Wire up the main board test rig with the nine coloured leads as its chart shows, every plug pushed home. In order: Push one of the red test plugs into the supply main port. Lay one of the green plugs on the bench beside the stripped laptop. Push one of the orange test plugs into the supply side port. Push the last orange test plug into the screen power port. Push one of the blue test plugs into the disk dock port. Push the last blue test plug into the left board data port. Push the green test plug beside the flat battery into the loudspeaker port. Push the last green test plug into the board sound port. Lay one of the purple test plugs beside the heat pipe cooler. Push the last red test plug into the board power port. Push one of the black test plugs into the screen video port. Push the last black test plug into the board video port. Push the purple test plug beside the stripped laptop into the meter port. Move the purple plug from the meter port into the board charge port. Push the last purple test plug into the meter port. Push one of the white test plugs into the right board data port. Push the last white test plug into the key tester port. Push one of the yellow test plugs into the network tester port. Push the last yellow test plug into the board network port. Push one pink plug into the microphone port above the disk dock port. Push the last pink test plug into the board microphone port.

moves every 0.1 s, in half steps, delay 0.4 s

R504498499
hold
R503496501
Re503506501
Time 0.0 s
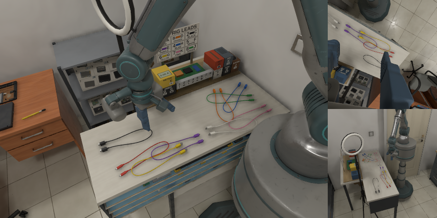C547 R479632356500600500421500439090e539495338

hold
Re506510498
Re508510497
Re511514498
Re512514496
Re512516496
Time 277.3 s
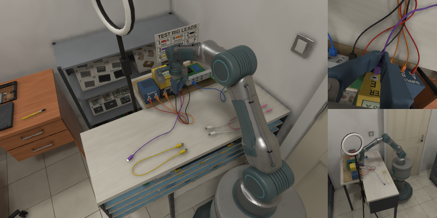C547 R508691462498600504409500458005e552592380

hold
R513494501509498506500
R532488507522498514500
R557486512531498520500
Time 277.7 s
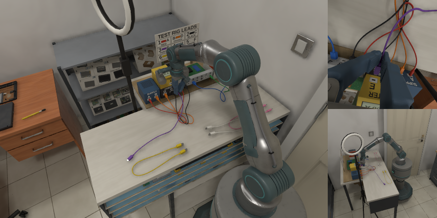C547 R508691461499600504409500458005e552592380

R579488516533496523500
R593506516516494516500
R597532514486494500500
R577554520465494488500
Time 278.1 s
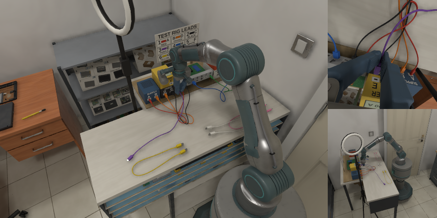C547 R513690463492599514410499457005e558586374

R549560532463496484500
R521552537474496487500
R499536534488498494500
R491518523
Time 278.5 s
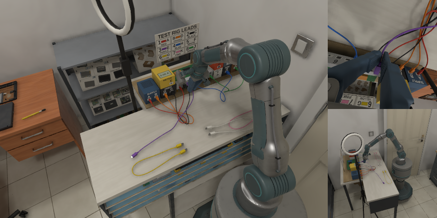C547 R532694466484597516412493453005e566587379

R492504510
hold
hold
hold
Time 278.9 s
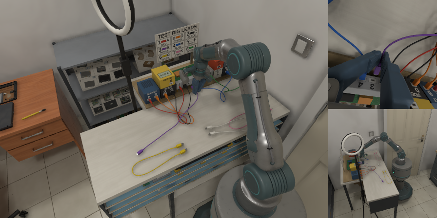C547 R535704474491600499413491452005e563598392

hold
hold
R499498496
hold
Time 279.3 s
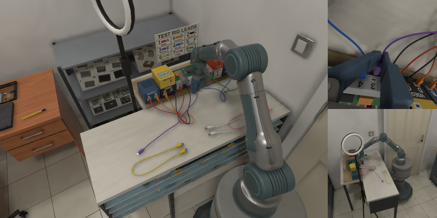C547 R535705475491600500413492452005e563598392

hold
R499496498
hold
hold
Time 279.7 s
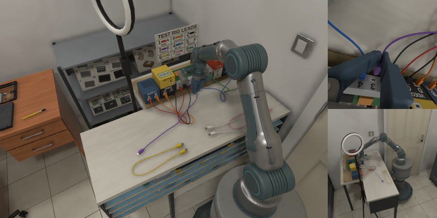C547 R534705475491600500413492452005e563598392

R498496504498500501500
R495494511
R492496513498500501500
R492496513
R494496509
R496498508
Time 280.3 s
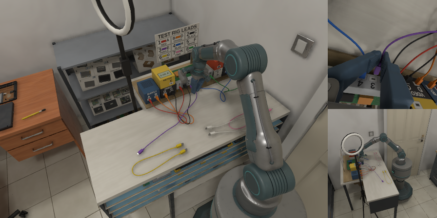C547 R534704476490600499413491452005e563599393

R496498505
R496498505
R498496504
hold
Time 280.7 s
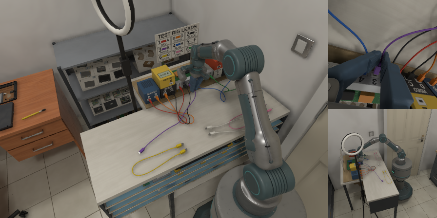C547 R532704479490599498413490452005e562601395

hold
hold
hold
R497496502499500506500
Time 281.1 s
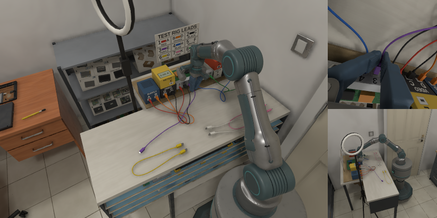C547 R532704479490599498413490452005e562602396

R495496506497500509500
R497498507503500498500
R500498507509500484500
R497496507506500488500
R495496506501500504500
R496496505498500508500
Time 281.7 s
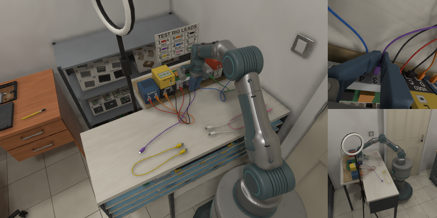C547 R532704480487599496413486452005e562602397

hold
hold
hold
R497496507
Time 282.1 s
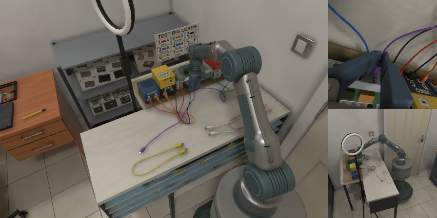C547 R532704480491600498413491452005e562602397

R496496508
R495496511
R495496511
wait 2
R498496501
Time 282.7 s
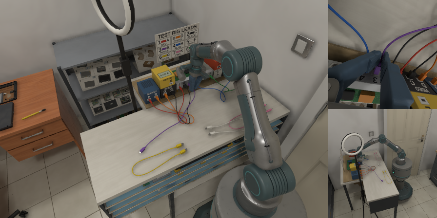C547 R532704480490600498413491452005e561603397

R501496497
hold
hold
hold
hold
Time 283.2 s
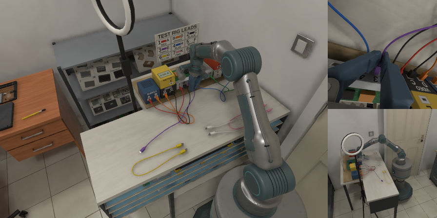C547 R532704481490600498413491452005e561603397

R502494496
hold
hold
hold
R499496496500500500510
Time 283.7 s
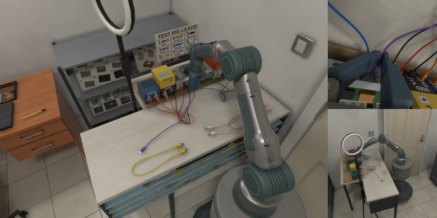C547 R532704481490600498413491452005e562602397

R499494496500500500505
R501484494
R504474495
R507462493
R510456486
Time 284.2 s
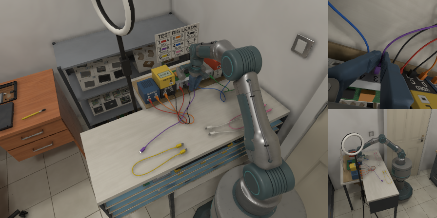C547 R532704481490600498413491452005e562602397

R516452474
R521458466
R515474475
hold
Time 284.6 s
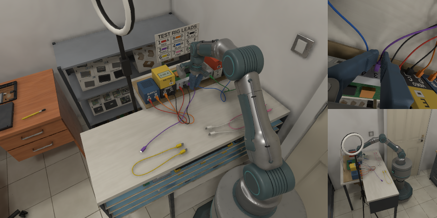C547 R533698480490599498413491452011e563599393

hold
R499498498
hold
hold
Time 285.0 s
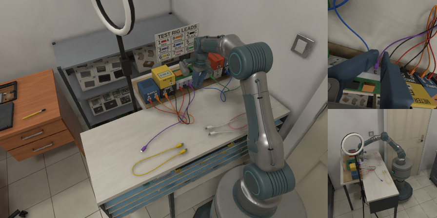C547 R536691475490599499413491452011e565595389

R478494469502482499540
R455492439502462499540
R437490415502448499540
R432490408502442499540
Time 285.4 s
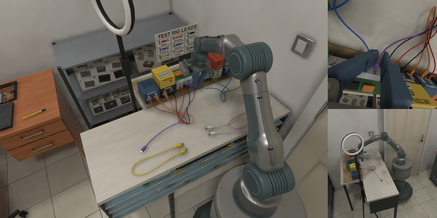C547 R536692475490599498413491452011e565595389

R430490405502438499530
R429490403502438499500
R429490403502438499500
R429492403502438499500
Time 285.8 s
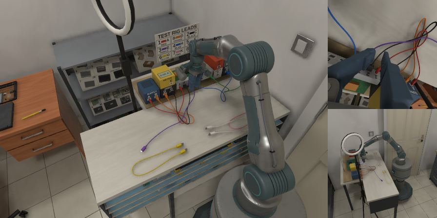C547 R526691462492600497430492429043e561589379

R429496403502438499500
R430502405501440502500
R430510405501440502500
R431520407501440502500
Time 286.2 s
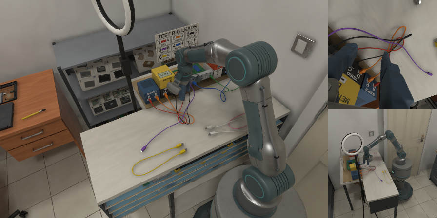C547 R511689442495600496469495405060e556583367

R429526408501440502500
R432526408501440502500
R432526408501440502500
R433526410499442503500
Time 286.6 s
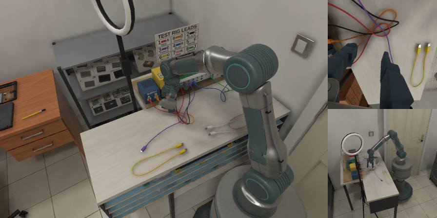C547 R496691421497600497513497401060e552581358

R437524415499446503500
R442522423499450503500
R454518437499460503500
R467512455499470503500
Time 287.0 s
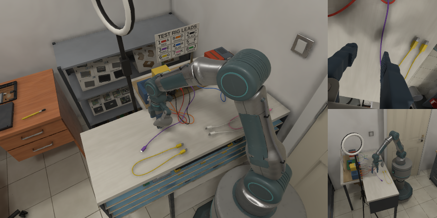C547 R481697402498600497555499416060e545582353

R483506475499484503500
hold
R502498499498500501500
hold
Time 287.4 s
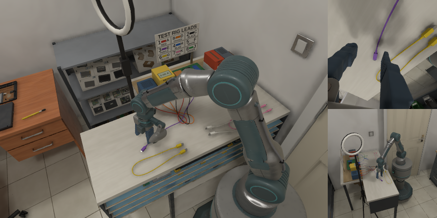C547 R469702387498600497580500439060e539583349

R503500501497500499460
R502506506492500488460
R498514511485502479460
R494520516482502474463
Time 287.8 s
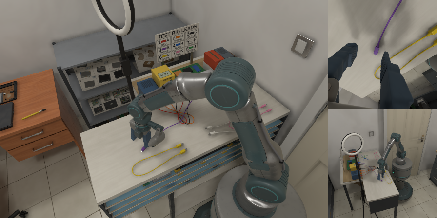C547 R468702385497600497582500443060e539583349

R496520515481502472500
R498516511483502475500
R498514508488502482500
R504516502493500490500
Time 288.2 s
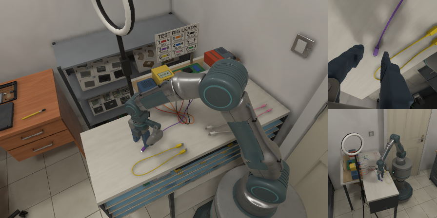C547 R467705386508599489581488443022e530590355

R509522496
R510522493
R505518494
R504514495
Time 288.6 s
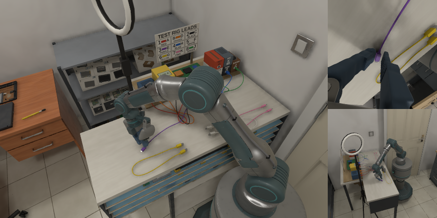C547 R466709389523595478577468445019e521598361

R505510497
hold
hold
R507506495499500498482
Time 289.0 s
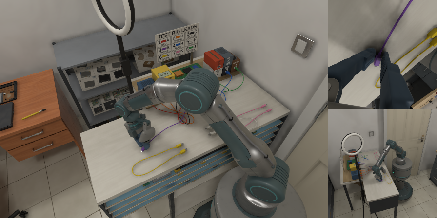C547 R467714388524595478577468445018e520599362

hold
hold
R507506495
hold
hold
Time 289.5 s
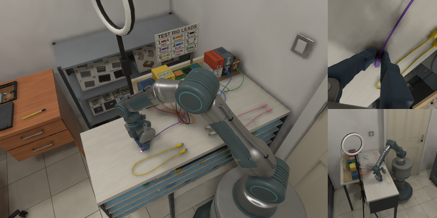C547 R467714388523595479577469445018e521599361

R505498497
R505490497
R504474499
R503456501
R503452501
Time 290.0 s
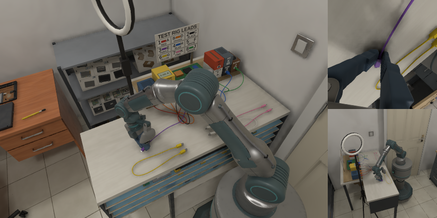C547 R467714388524595479577468445012e520599362

R502458499
R502470499
hold
hold
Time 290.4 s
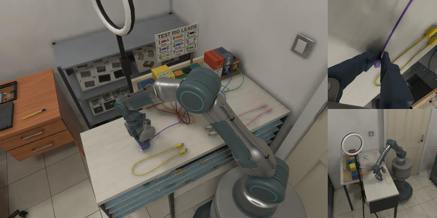C547 R468708388524595478577468445012e523597360

hold
hold
hold
R504498502
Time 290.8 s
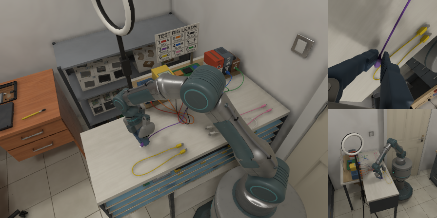C547 R468704388524595478577468445012e524596359

hold
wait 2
R523478509500518500500
R544456521500536500500
R563434532501552502500
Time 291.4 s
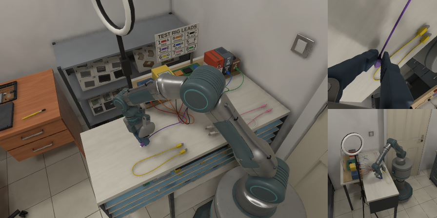C547 R468704388524595478577468445012e524596360

R574428537500562500500
R576428547500568500500
R575436555499572498500
R570446566499572498500
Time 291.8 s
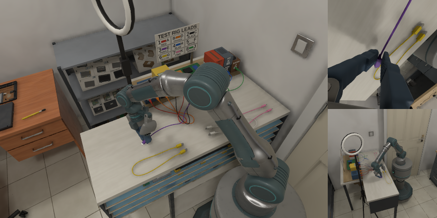C547 R474698391520595474567468433012e533590360

R567456576500572500500
R564464582500572500500
R563468588502572499500
R558472591502574503500
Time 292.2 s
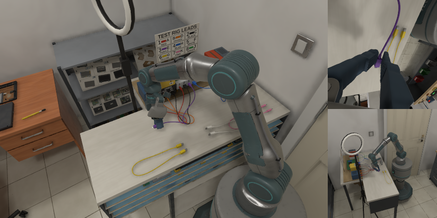C547 R489684402504595468525468409012e548583361

R554472592505574507500
R542474590511574516500
R530478586521572527500
R513486583528568534500
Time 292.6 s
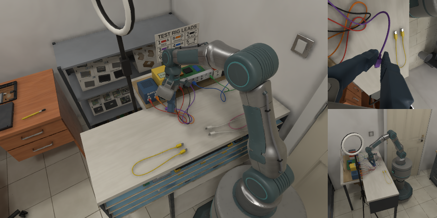C547 R502677421487594469475467409012e559582365

R500498578529562531500
R496524568505544507500
R496548558475526485500
R488564560461512478500
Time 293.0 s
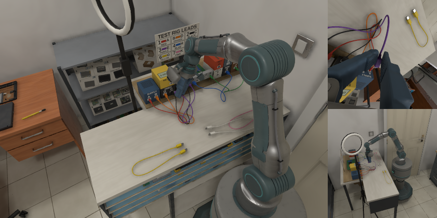C547 R510672440461592491436466431012e568579362

R484562557466506482500
R482546549482502491500
R484528537
R491512518
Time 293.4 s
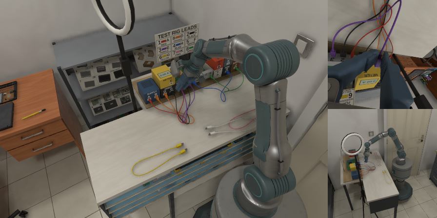C547 R509679455459591499419463454012e563586376

hold
R501498497500500500500
hold
hold
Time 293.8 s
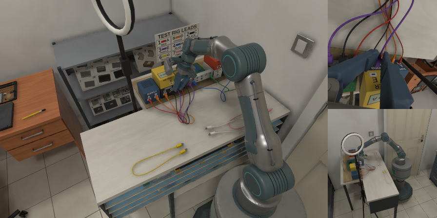C547 R506688465465593487416463460012e559596388

hold
hold
R498496497
hold
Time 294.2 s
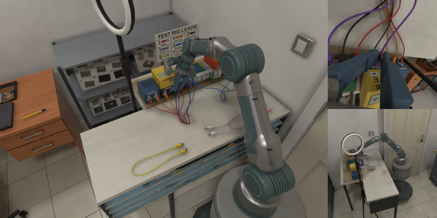C547 R505689465465593487416463460012e559596388

hold
hold
R496498508
R492498520
R490500521499500498500
